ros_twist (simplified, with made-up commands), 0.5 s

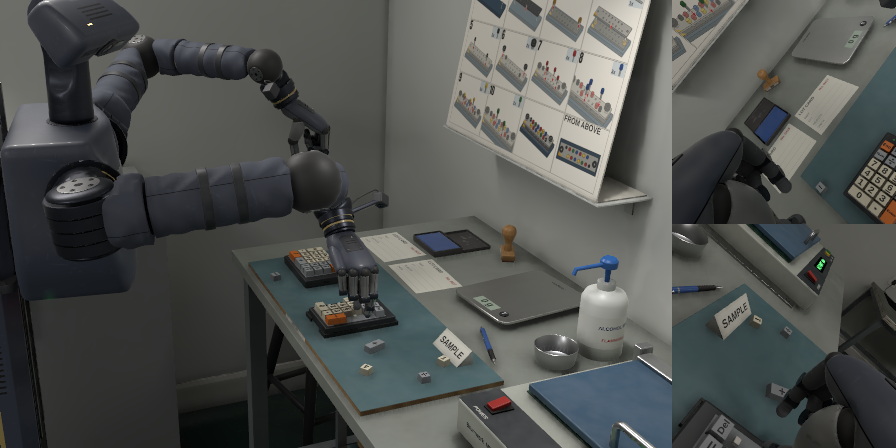R 527 -72 62, 1 -9 -100, 21 -97 9, 13, tips 15 26 125, 15 65 126, 6 44 74, -10 40 66, -21 39 59. L 502 298 221, -8 2 -100, -97 21 9, 11, tips 15 -28 125, 15 -65 126, 6 -44 74, -10 -40 66, -21 -39 59. Base. Camera 144 -1485 793, 21 91 -36, 97 -23 1

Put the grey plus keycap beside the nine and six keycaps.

right_twist: {linear: {x: 0.010, y: -0.126, z: -0.043}, angular: {x: 0.29, y: 0.10, z: 0.52}}
right_gripper: {position: 0.011}
right_thumb: {thumb_x: 0.001, thumb_y: 0.004, thumb_z: -0.001}
right_index: {index_x: 0.000, index_y: 0.000, index_z: 0.000}
right_middle: {middle_x: 0.000, middle_y: 0.000, middle_z: 0.000}
right_ring: {ring_x: 0.000, ring_y: 0.000, ring_z: 0.000}
right_little: {little_x: 0.000, little_y: 0.000, little_z: 0.000}
left_twist: {linear: {x: 0.000, y: 0.000, z: 0.000}, angular: {x: 0.00, y: 0.00, z: 0.00}}
left_gripper: {position: 0.011}
left_thumb: {thumb_x: 0.000, thumb_y: 0.000, thumb_z: 0.000}
left_index: {index_x: 0.000, index_y: 0.000, index_z: 0.000}
left_middle: {middle_x: 0.000, middle_y: 0.000, middle_z: 0.000}
left_ring: {ring_x: 0.000, ring_y: 0.000, ring_z: 0.000}
left_little: {little_x: 0.000, little_y: 0.000, little_z: 0.000}
cmd_vel: {linear: {x: 0.000, y: 0.000}, angular: {z: 0.000}}
